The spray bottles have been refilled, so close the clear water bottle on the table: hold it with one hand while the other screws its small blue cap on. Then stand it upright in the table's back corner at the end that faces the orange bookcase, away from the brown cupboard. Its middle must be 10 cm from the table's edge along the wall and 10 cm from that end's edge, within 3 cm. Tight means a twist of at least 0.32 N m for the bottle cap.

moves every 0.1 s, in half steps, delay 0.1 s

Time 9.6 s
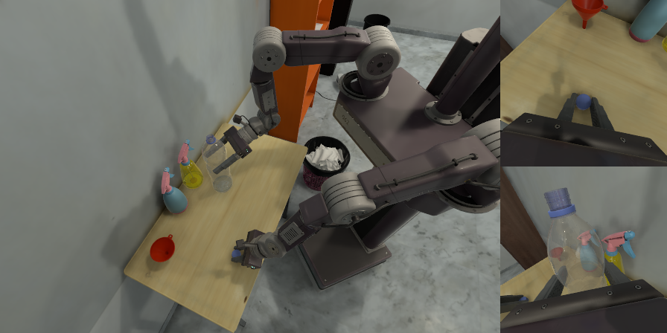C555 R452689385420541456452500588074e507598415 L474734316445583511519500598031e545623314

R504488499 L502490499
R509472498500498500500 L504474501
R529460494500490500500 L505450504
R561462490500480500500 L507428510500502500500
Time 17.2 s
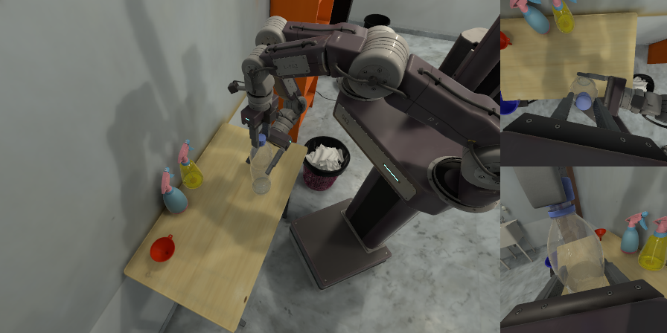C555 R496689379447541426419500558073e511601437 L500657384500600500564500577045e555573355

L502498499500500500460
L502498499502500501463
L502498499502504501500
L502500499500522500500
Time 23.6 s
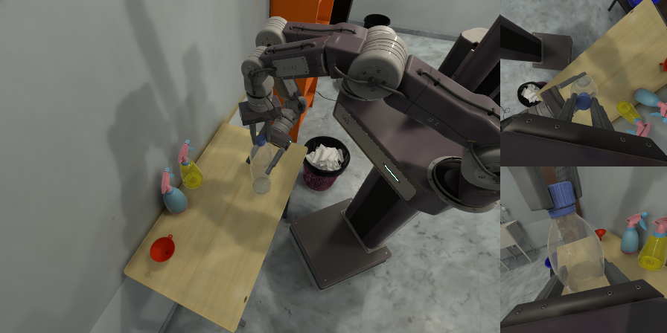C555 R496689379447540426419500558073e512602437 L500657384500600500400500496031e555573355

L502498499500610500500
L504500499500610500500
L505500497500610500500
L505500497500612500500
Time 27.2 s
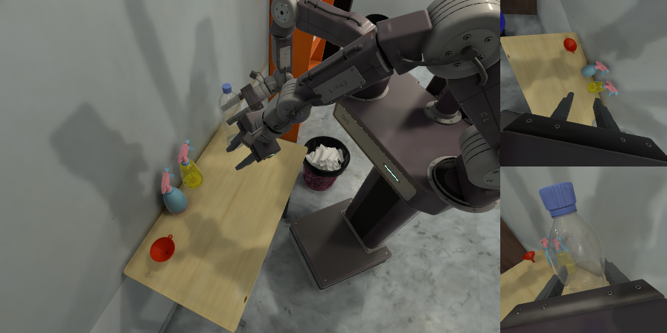C555 R461683444413541472469500595073e525591459 L481643356447584512456461580045e567548336

R478532548
R492532521
R499522504
R502510499
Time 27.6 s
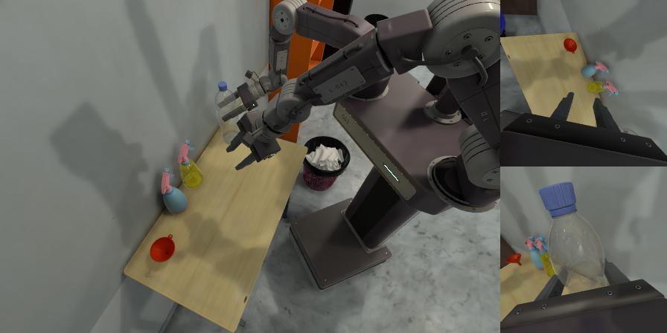C555 R458689450412540475472500596073e526598461 L481643356447584512456461581045e567548336

hold
hold
hold
R501500498500500500537
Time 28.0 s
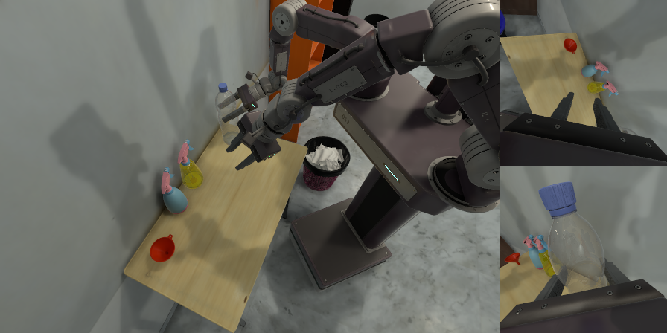C555 R458689450412541475472500596073e526599461 L481643356447584512456461581045e567548336

hold
hold
hold
hold
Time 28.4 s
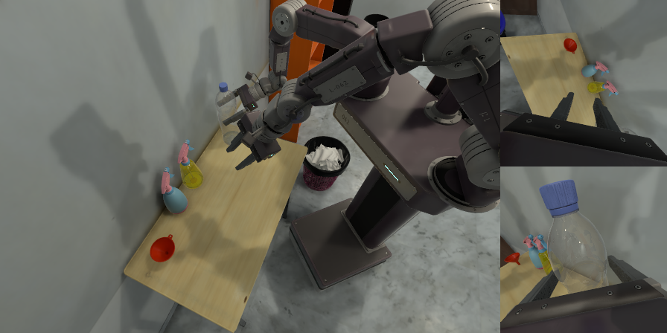C555 R458690450412541475472500596110e526599461 L481643356447584512456461581045e567548336

hold
R507494498
R514490502
R526484505
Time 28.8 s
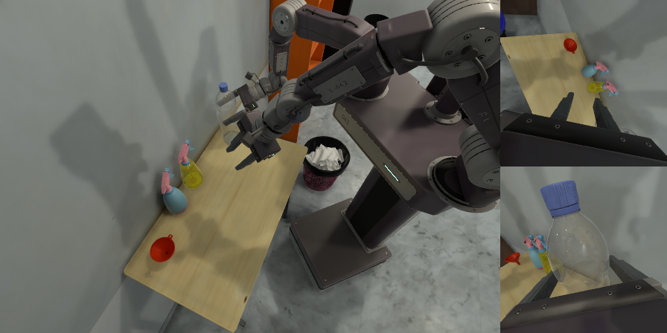C555 R459689450412541475472500596110e526598461 L481643356447584512456461581045e567548336

R541476509
R554466515
R566460516
R572458518
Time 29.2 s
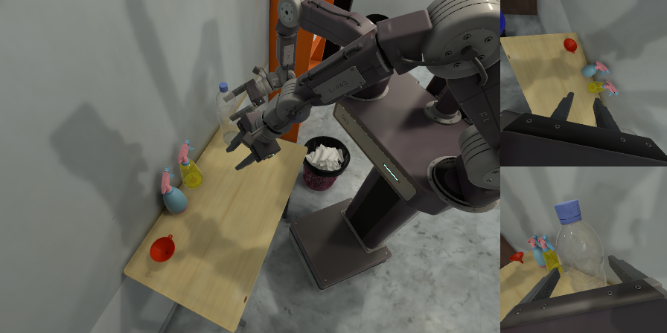C555 R469683453412541475473500596110e533592466 L481643356447584512456461581045e567548336

R568462517
R556468514 L502498499
R541476509
R528482506
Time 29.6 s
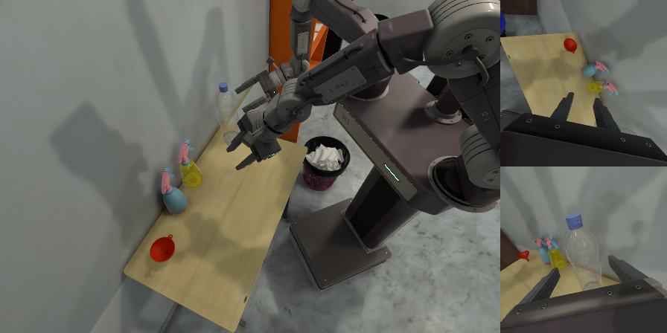C555 R481677457412541475473500596110e542585472 L481643356447584512456461581045e567548336

R514490502
hold
hold
hold
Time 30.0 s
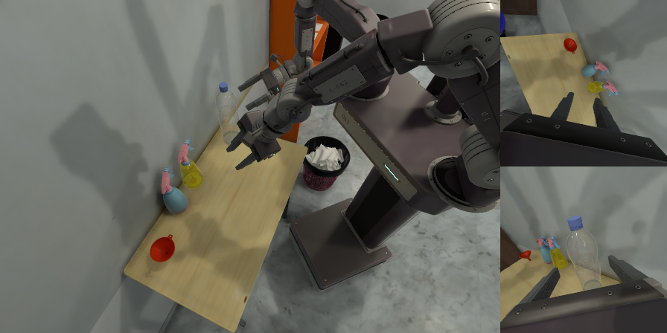C555 R482676457412541475472500596110e544584472 L481643356447584512456461581045e567548336

R502498499
hold
hold
hold
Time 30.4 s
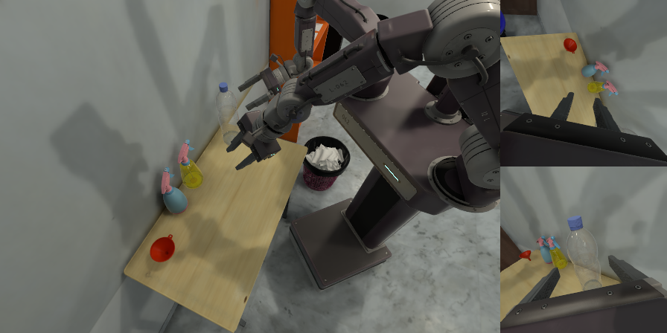C555 R482676457412541475472500596110e544584472 L481643356447584512456461581045e567548336

hold
hold
hold
hold
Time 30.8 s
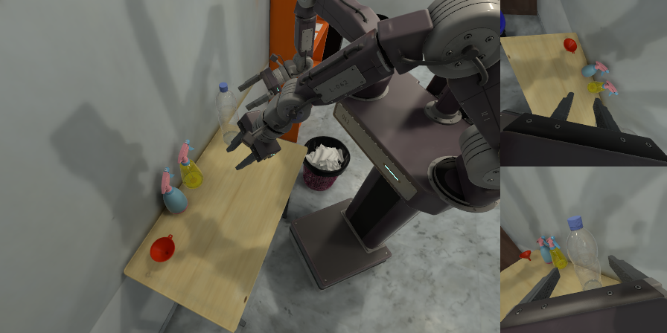C555 R482676457412541475472500596110e544584472 L481643356447584512456461581045e567548336

done
